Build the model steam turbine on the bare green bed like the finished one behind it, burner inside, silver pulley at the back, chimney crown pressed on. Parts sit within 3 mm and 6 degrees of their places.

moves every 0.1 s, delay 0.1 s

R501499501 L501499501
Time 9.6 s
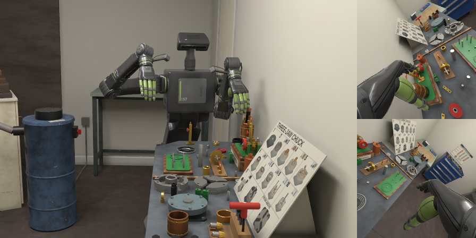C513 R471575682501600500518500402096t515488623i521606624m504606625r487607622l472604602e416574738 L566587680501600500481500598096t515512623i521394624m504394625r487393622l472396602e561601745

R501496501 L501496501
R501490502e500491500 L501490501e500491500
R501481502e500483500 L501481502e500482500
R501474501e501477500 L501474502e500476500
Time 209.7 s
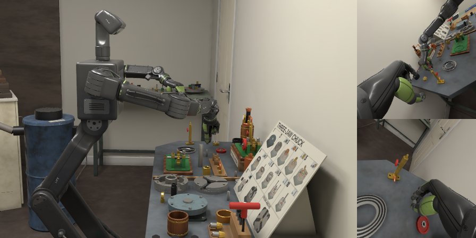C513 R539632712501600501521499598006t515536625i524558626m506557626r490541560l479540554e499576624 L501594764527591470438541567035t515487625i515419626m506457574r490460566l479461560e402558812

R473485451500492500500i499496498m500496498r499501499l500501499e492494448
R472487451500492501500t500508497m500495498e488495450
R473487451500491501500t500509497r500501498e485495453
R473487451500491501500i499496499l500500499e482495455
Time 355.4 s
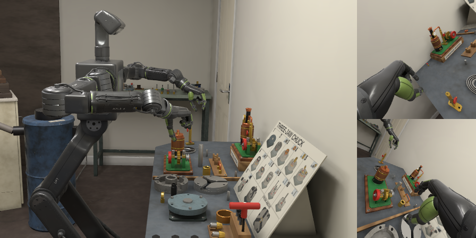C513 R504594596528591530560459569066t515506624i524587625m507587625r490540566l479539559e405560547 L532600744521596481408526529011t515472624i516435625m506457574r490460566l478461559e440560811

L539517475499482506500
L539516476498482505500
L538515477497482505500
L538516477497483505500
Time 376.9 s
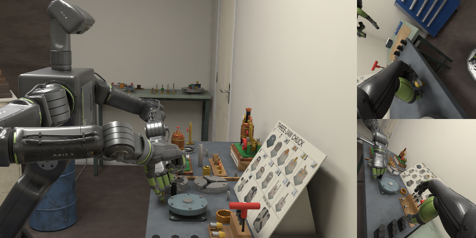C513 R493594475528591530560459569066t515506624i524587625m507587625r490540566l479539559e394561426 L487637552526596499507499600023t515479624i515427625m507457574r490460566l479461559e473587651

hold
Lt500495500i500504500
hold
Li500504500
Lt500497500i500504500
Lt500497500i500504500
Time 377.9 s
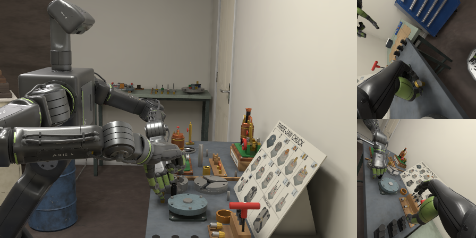C513 R493594475528591530560459569066t515506624i524587625m507587625r490540566l479539559e394561426 L487637552526596499507499600011t515472624i515435625m507457574r490460566l479461559e473587651

Lt500499500i500503499
Lt501496499i501506498m500500497r500499498l500500498
Lr500500497
Lt501494499i501506499m500500497l501500497
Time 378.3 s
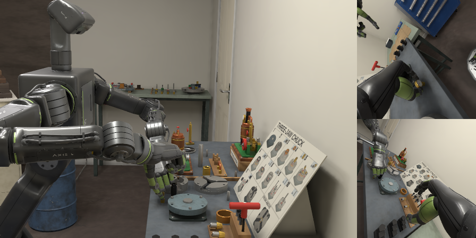C513 R493594475528591530560459569066t515506624i524587625m507587625r490540566l479539559e394561426 L487637552526596499507499600010t515472624i515436625m507457572r490459565l479461558e473587651

Li500505499m500500497r500500497
Lm500500497r500500497l501499498
Lm500500497l500499498
hold
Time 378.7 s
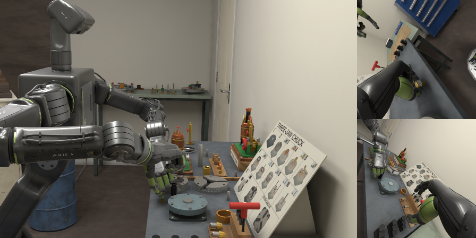C513 R493594475528591530560459569066t515506624i524587625m507587625r490540566l479539559e394561426 L487637552526596499507499600010t515472624i515437625m507456569r490460561l479460556e473587651

L499493502m500499498r500499498l500499498
L499483503
L501475513500499500500
L502474529
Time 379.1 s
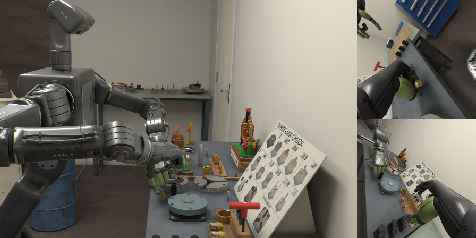C513 R493594475528591530560459569066t515506624i524587625m507587625r490540566l479539559e394561426 L487633553527596499507499600011t515472624i515437625m507455567r490459559l479459553e473585652

L504477542500499500500
L504480549500499500500
L504482551500498500500
L505483550500498499500
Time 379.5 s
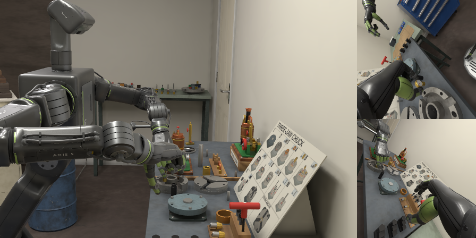C513 R493594475528591530560459569066t515506624i524587625m507587625r490540566l479539559e394561426 L489624571527596499505499600011t515472624i515437625m507455567r490459559l479459553e465576666

L505483550t500494498r500499500
L505483550500499500500
L505483551500498500500
L505483552501498500500
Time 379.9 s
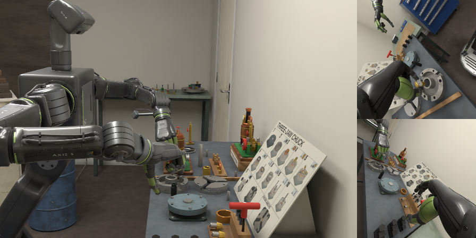C513 R493594475528591530560459569066t515506624i524587625m507587625r490540566l479539559e394561426 L491617592527596500503500600011t515471624i515437625m507455567r490458559l479459553e449568681

L505483551501498500500
L505483550
L505483551500499499500
L505483551500498499500
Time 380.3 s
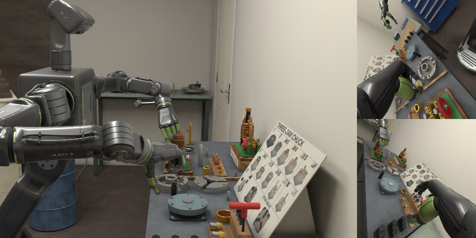C513 R493594475528591530560459569066t515506624i524587625m507587625r490540566l479539559e394561426 L492610614528596501500499600011t515471624i515437625m507455567r490458559l479459553e431562689

L505484551
L505484550501499500500
L505483550501498500500
L505483550
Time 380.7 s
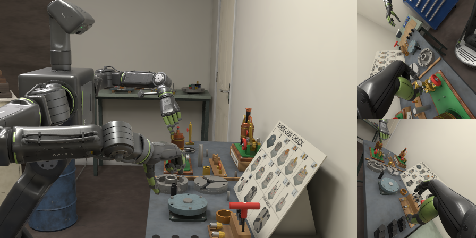C513 R493594475528591530560459569066t515506624i524587625m507587625r490540566l479539559e394561426 L494603636528596501498499600011t515471624i515437625m507455567r490458559l479459553e418557692

L505484549
L505485545501499500500
L504492536501498499500
L502504524t499494499i501505499
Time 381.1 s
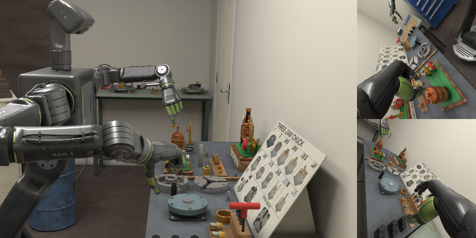C513 R493594475528591530560459569066t515506624i524587625m507587625r490540566l479539559e394561426 L496596656529596502496499600011t515471624i515437625m507455567r490458559l479459553e413555692

L501512514
L500512506
L500508501
L500503499
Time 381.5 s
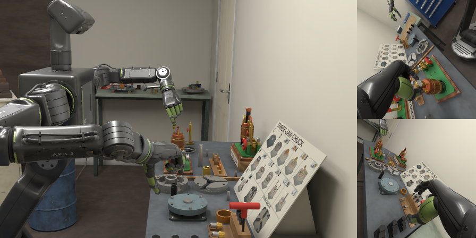C513 R493594475528591530560459569066t515506624i524587625m507587625r490540566l479539559e394561426 L496601662529596503495499600010t514471624i515436625m507455567r490458559l479459553e412555692

hold
hold
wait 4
L500499498
hold
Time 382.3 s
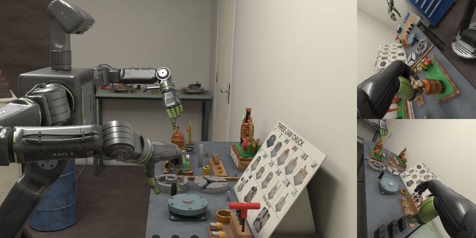C513 R493594475528591530560459569066t515506624i524587625m507587625r490540566l479539559e394561426 L496601661529596503495498600010t514471624i515436625m507455567r490458559l479459553e412555692

hold
hold
L500500500499500501500
L501501500499500502500t501494499
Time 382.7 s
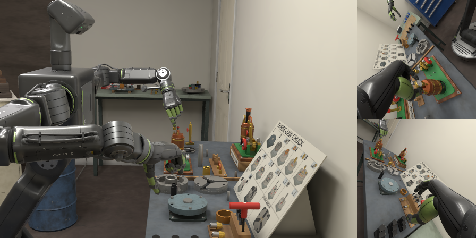C513 R493594475528591530560459569066t515506624i524587625m507587625r490540566l479539559e394561426 L496601661529596503495499600010t514471624i515436625m507455567r490458559l479459553e412555692

L500501499499500503500
L500501499
L500500500500500502500
L500500500
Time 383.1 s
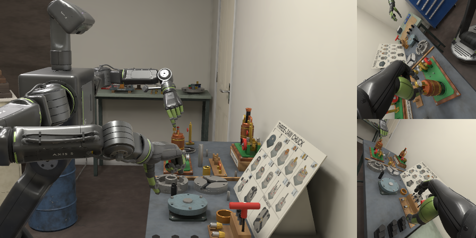C513 R493594475528591530560459569066t515506624i524587625m507587625r490540566l479539559e394561426 L496602661526597501495500600010t514471624i515436625m507455567r490458559l479459553e413556692

hold
L500499500499500500500
hold
hold
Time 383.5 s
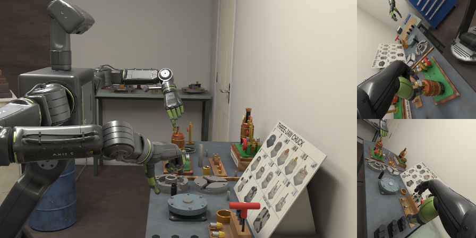C513 R493594475528591530560459569066t515506624i524587625m507587625r490540566l479539559e394561426 L496602661525597501495500600010t514471624i515436625m507455567r490458559l479459553e414556692

hold
L499501500501500501500
L499503501502500501500
L499504500
L499504500
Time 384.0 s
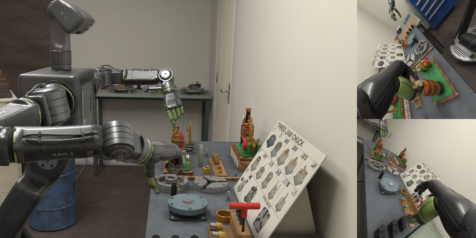C513 R493594475528591530560459569066t515506624i524587625m507587625r490540566l479539559e394561426 L496603661524597502496499600010t514471624i515436625m507455567r490458559l479459553e414556692

hold
hold
hold
Lt502494499
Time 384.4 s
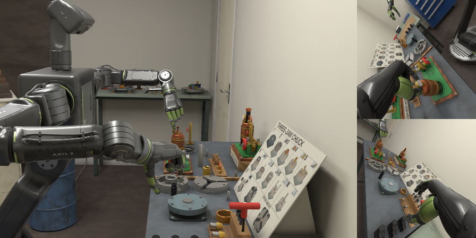C513 R493594475528591530560459569066t515506624i524587625m507587625r490540566l479539559e394561426 L496604661524597502496499600010t514471624i515436625m507455567r490458559l479459553e414556692

hold
hold
L500502500501500501500
L501504499502501502500
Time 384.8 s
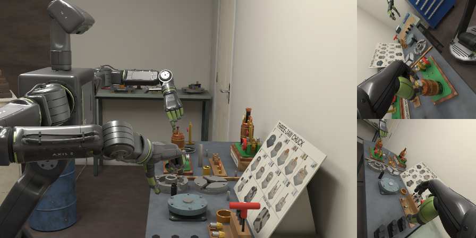C513 R493594475528591530560459569066t515506624i524587625m507587625r490540566l479539559e394561426 L496604661524597503495499600010t516471625i515436625m507455567r490458559l479459553e414556692

L501504499502501502500
L500502500501500502500
L500501500
hold
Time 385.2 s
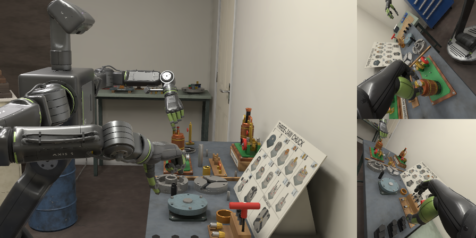C513 R493594475528591530560459569066t515506624i524587625m507587625r490540566l479539559e394561426 L496606661521598504496496600010t515471625i515436625m507455567r490458559l479459553e416557692

hold
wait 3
Lt500497499i500503499
Lt500499500i500501500
Lt500502500i500498500
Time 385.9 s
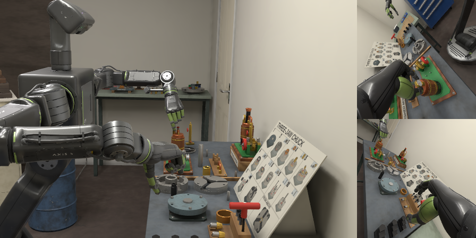C513 R493594475528591530560459569066t515506624i524587625m507587625r490540566l479539559e394561426 L496606661521598504496496600010t515471625i515436625m507455567r490458559l479459553e416557692

L500499500t500504500i500496500
L500492500t500507500i500493500m500500502r500501502l500500501
L500484500t500505500m500502504r500500502
L499481499i500497500m499501505r500500502l500501502
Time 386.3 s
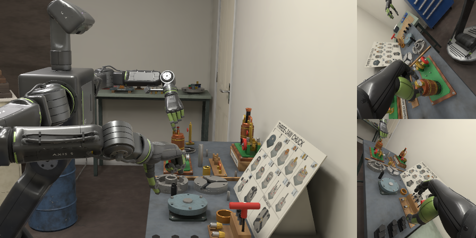C513 R493594475528591530560459569066t515506624i524587625m507587625r490540566l479539559e394561426 L496605661520598504496496600016t515475625i515432625m507455567r490458559l479459553e416557692

L500483499m499501505r500500502
L500487500l501502503
L500492500r500500502l501502503
L499496500m500499502r500500502
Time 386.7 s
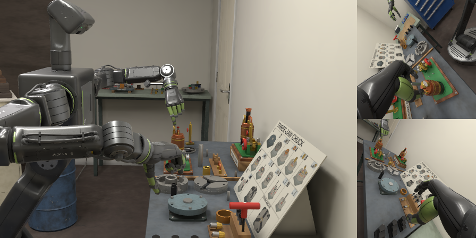C513 R493594475528591530560459569066t515506624i524587625m507587625r490540566l479539559e394561426 L496598661521598504496496600020t515478625i515429626m506457573r490459562l479460556e417556692

Lt500499500l500500502
Lr500500502
L500499500
Lr500501501l500499501
Lr500501501
hold
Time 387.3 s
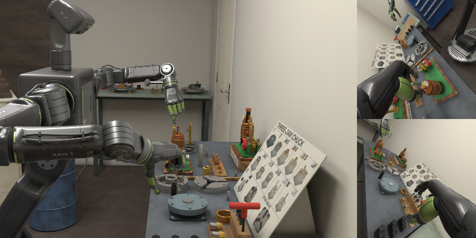C513 R493594475528591530560459569066t515506624i524587625m507587625r490540566l479539559e394561426 L496597661521598504496496600020t515477625i515429626m506456574r490459565l479461559e417556692

hold
Lt500501500i500499500
Lt500508501i501490502m500499509
Lt500521502i503480502m499486535
Lt500526500i505475500m498464547
Lt500527497i506476497m500443540
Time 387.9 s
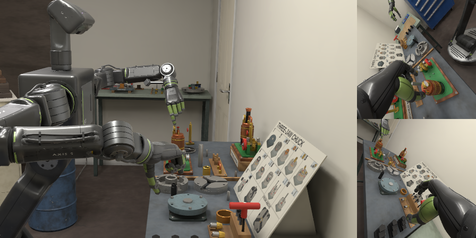C513 R493594475528591530560459569066t515506624i524587625m507587625r490540566l479539559e394561426 L496597661521598504496496600042t515490627i517414628m505452597r490460566l479461560e417556692

Li506484497m501455518
Lm502470503
Lm501487499
hold
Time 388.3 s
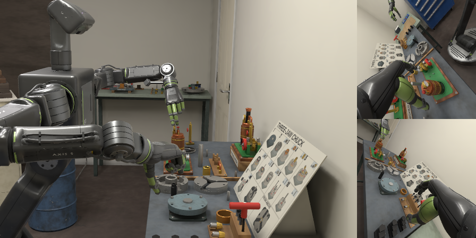C513 R493594475528591530560459569066t515506624i524587625m507587625r490540566l479539559e394561426 L496597661521598504496496600096t515511623i524396625m506398626r490460566l479461560e417556692

hold
hold
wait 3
L500487502500499500500t500489501i500507500m500507500
L502478506500495500500t500484501i500512500m500512500
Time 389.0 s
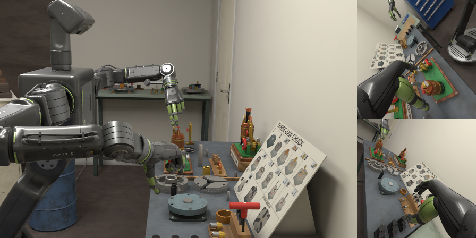C513 R493594475528591530560459569066t515506624i524587625m507587625r490540566l479539559e394561426 L496597661520598504496496600096t515512623i524396625m506394625r490460566l479461560e417556692

L507483520499485502500t500485501i500512500m500512500
L511495535498475503500t500488500i500511500m500512500
L514503543498469503500t500487500i500513500m500512500
L515508545498467503500t500486500i500513500m500512500
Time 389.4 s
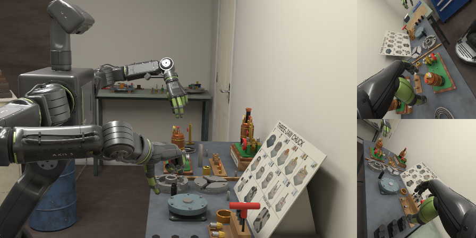C513 R493594475528591530560459569066t515506624i524587625m507587625r490540566l479539559e394561426 L500591672516598508470498595069t515494624i524411625m506409625r490460566l479461560e416556692

L515509545498467503500t500488500i500512500m500512500
L515509545498468503500t500490500i500512500m500512500
L515509545498468502500t500491500i500512500m500512500
L515510545498467502500t500493500i500505500m500511500
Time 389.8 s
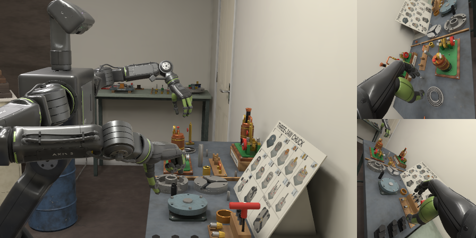C513 R493594475528591530560459569066t515506624i524587625m507587625r490540566l479539559e394561426 L505596691507599510429498570039t515479624i524427625m506424625r490460566l479461560e415556692

L515510545497467501500t500497500i500504500m500505500
L516509545496468500500t500501500i500501500m500501500
L515509546497467500500t500496499i500505499m500502499r500500499l500500499
L515509545497467500500t500500499i500501500m500501500r499500500l500501500
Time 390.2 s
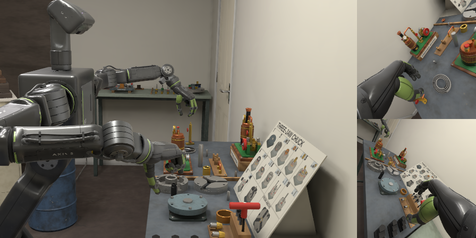C513 R493594475528591530560459569066t515506624i524587625m507587625r490540566l479539559e394561426 L511600711501600506404500529029t515475625i524433625m506431625r490460566l479461560e419557692

L514509542497469500500t500496499i500502499m500503499r500500499l500500499
L513509538497472500500t500496500r500500497l500500498
L510511531498478500500t500496500l501500497
L507513522499484500500m500501500r500500497l501499497
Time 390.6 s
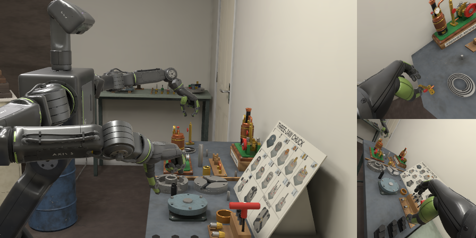C513 R493594476528591530560459569066t515506624i524587625m507587625r490540566l479539559e394561426 L516604729499600501401499485021t515471624i524435624m506434624r490460564l478461558e427560690

L504512511500491500500t500503501i500498501m500499501r500500502l500500502
L501510503m500499501r500500502l500500502
L499505500r500499503
L499501499r500500502l500500501
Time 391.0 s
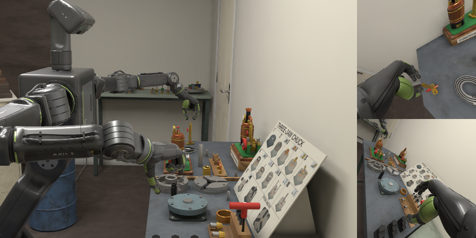C513 R493594476528591530560459569066t515506624i524587625m507587625r490540566l479539559e394561426 L518610734499600500403499475024t515472625i524434625m506433625r490460564l479461558e432562689

hold
hold
hold
L499506499e500498501
L499514498
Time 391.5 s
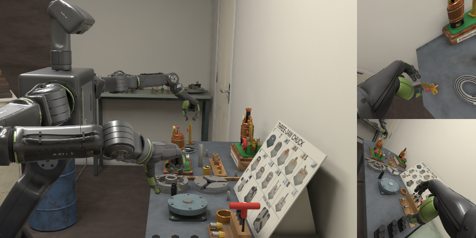C513 R493594475528591530560459569066t515506624i524587625m507587625r490540566l479539559e394561426 L518610733499600500403499475025t515473625i524433625m506433625r490460566l478461559e431562689

L499516499
L499515499
L500511499
L500507499
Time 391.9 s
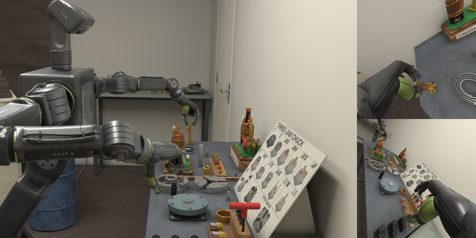C513 R493594476528591530560459569066t515506624i524587625m507587625r490540566l479539559e394561426 L518617733499600500403499475025t515473625i524433625m506433625r490460566l478461559e431563689

L499503499
L499500499
hold
hold
hold
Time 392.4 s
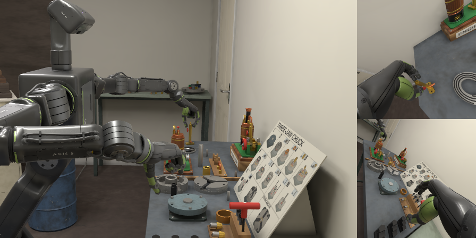C513 R493594475528591530560459569066t515506624i524587625m507587625r490540566l479539559e394561426 L518619733499600500403499475025t515473625i524433625m506433625r490460566l478461559e432564689

Lt500494500i500505500m500505500
hold
Lt500494500i500505500m500505500
Lt500494500i500505500m500505500
Lt500495500i500505500m500505500
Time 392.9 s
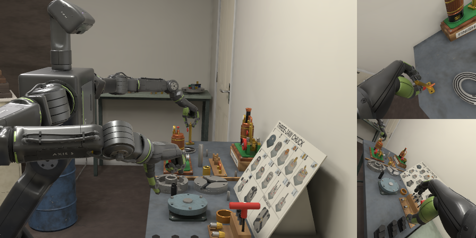C513 R493594475528591530560459569066t515506624i524587625m507587625r490540566l479539559e394561426 L518619733499600500403499475014t515467625i524438625m506438625r490460566l478461559e432564689

Lt500495500i500505500m500505500
Lt500499500i500505500m500501500
Lt500496499i500501500m500502499
Lt500492497i499502499m500504498r500500499l501500499
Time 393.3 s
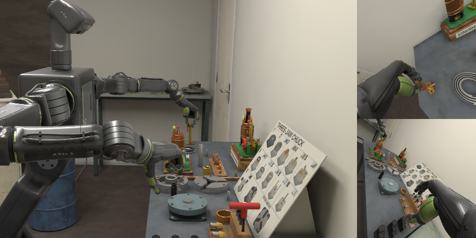C513 R493594475528591530560459569066t515506624i524587625m507587625r490540566l479539559e394561426 L518618733499600500403499475008t515465625i524443626m506441626r490460566l478461559e432564689

Lt501487496i499503498m500506497r500500497l501500497
Lt501488496i499504498
Li499505498m500506497r500500497
Lr500500497l500500498
Ll501500498
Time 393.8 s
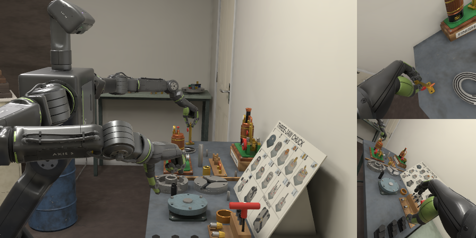C513 R493594475528591530560459569066t515506624i524587625m507587625r490540566l479539559e394561426 L518619733499600500403499475006t516463625i524443625m506441625r490460563l479461556e432564689

Lr500500497l501499498
L499492499r500500497l500499498
L499481498
L498471489r499499497l500500498
L495465474500502500500
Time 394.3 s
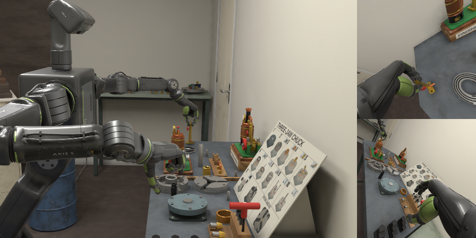C513 R493594476528591530560459569066t515506624i524587625m507587625r490540566l479539559e394561426 L518616733499600500403499475006t516463625i524443625m506441625r491460559l479460553e431563689

L491465461500504500500l500499498
L489466455500504500500
L489469453500504500500r500498499
L490470453500505500500
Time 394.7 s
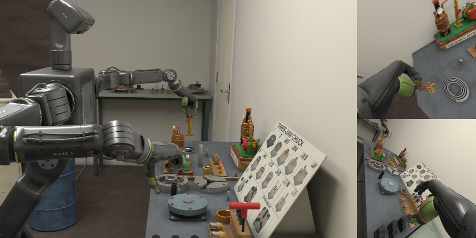C513 R493594476528591530560459569066t515506624i524587625m507587625r490540566l479539559e394561426 L515602719499600501402499479006t516463625i524443625m506441625r490459557l478459551e421558691

L490470453499505500500
L490470453499504500500
L490470453499504500500
L490471453499505500500
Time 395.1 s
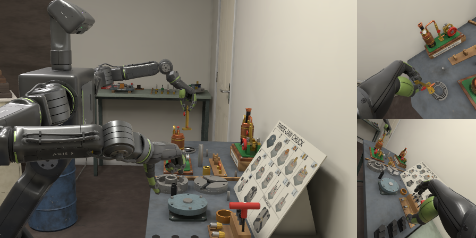C513 R493594476528591530560459569066t515506624i524587625m507587625r490540566l479539559e394561426 L511590699500600501401500485006t516463625i524443625m506441625r490458556l478459551e414555692

L490471454500505500500
L490470454500504500500
L490470453499504501500
L491471453499505501500
